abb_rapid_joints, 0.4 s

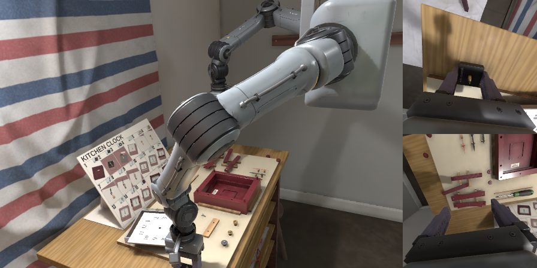R joints 110 36 -128 104 -61 10 155, 483 -229 258, 0 0 -100, 0 100 0, 94. L joints 70 64 -121 98 -42 -15 34, 338 408 23, 0 0 -100, 100 6 0, 51. Torso joints 729. Base. Camera -9 960 697, 41 -83 -37, -90 -42 -6
T_ROB_R: MoveAbsJ [110.3,35.9,-128.3,104.0,-61.1,9.8,155.1], vmax, fine, tool0;
T_ROB_R: g_MoveTo 94.0;
T_ROB_L: MoveAbsJ [70.3,64.4,-121.1,98.4,-42.0,-14.6,33.6], vmax, fine, tool0;
T_ROB_L: g_MoveTo 51.4;
Set_torso [728.7];
Set_base [0.0,0.0,0.0];

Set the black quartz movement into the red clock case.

T_ROB_R: MoveAbsJ [110.4,36.0,-128.3,104.0,-61.1,9.8,155.1], vmax, fine, tool0;
T_ROB_L: MoveAbsJ [75.3,66.8,-117.7,108.2,-51.5,-17.4,40.0], vmax, fine, tool0;
T_ROB_L: g_MoveTo 41.4;
